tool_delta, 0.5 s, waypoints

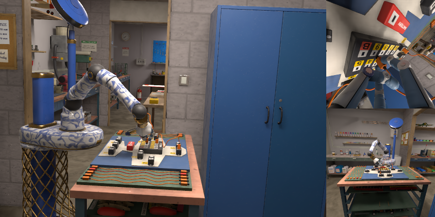R -74 451 1740, 13 73 67, 7 -68 73, 22, tips 0 28 102, 12 2 147, -15 3 149. Base. Camera 555, 1 15 99, 100 -4 0

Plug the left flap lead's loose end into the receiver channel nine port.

R501499501500500500485t500500499i488499495m513498495 B500500500
